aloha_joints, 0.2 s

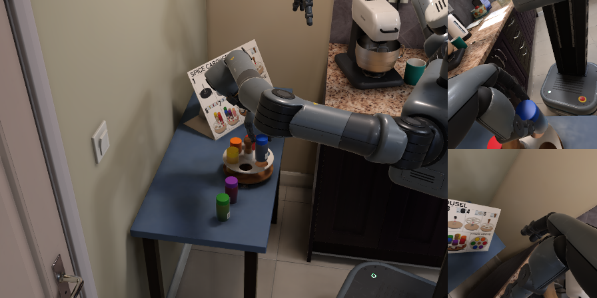R joints 114 74 -75 92 -99 112 -97, 532 -220 422, 0 0 -100, 64 -77 0, 96, tips 17 -13 122, 29 106 123, 6 107 125, -18 107 121. L joints 96 51 -89 84 144 -88 -82, 504 95 164, -16 13 -98, 68 73 -1, 16, tips 15 -23 123, 25 -67 125, 6 -45 63, -13 -42 57. Torso joints 492. Camera -72 1255 1059, 42 -69 -59, -86 -51 -1
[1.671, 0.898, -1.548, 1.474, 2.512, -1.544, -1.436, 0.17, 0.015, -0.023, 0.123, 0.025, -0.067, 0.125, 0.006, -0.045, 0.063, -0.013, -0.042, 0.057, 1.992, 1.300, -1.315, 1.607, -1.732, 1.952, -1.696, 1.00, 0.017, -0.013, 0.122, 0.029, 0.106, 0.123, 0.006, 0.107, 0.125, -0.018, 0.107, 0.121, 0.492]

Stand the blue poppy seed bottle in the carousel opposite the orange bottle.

[1.658, 0.815, -1.534, 1.413, 2.475, -1.592, -1.500, 0.01, 0.020, -0.042, 0.119, 0.023, -0.048, 0.119, 0.006, -0.045, 0.064, -0.013, -0.041, 0.057, 1.993, 1.298, -1.314, 1.607, -1.731, 1.955, -1.695, 1.00, 0.017, -0.013, 0.122, 0.029, 0.106, 0.124, 0.006, 0.107, 0.125, -0.018, 0.107, 0.121, 0.492]
